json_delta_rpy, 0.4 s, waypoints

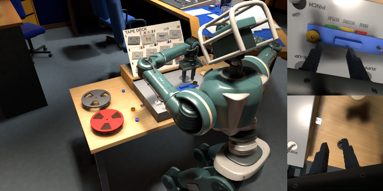R 349 -401 177, 0 0 -100, 26 -97 0, 26. L 336 -122 162, 0 -1 -100, 29 96 -1, 46. Base. Camera -332 768 838, 62 -52 -59, -65 -76 -2

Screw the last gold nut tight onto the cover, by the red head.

{"left": {"position": {"x": 36.0, "y": 73.5, "z": -1.2}, "rotation": {"roll": 0.3, "pitch": 0.0, "yaw": 31.9}}, "base": {"forward": 0.0, "left": -0.1, "turn_left": 0.0}}
